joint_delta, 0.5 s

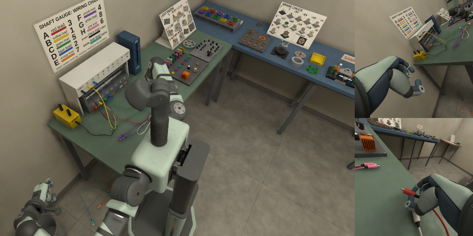R joints 114 45 1 111 65 9 132, 243 -552 891, 20 -48 -85, -92 -39 0, 2, tips 14 27 90, 16 48 91, 6 37 55, -8 34 50. L joints 148 101 49 117 59 -32 -98, 393 301 1100, 4 -41 -91, -67 67 -33, 14, tips 14 -21 90, 14 -58 92, 5 -37 62, -8 -34 56. Torso joints 807. Base. Camera -157 462 2106, 19 -59 -79, -91 -40 8

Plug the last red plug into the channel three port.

R571485503561500534493498t502515493i503486492m500501498r500502498 L500501501500501500499499t500500500i500500500m500500500r500500500 B500500500
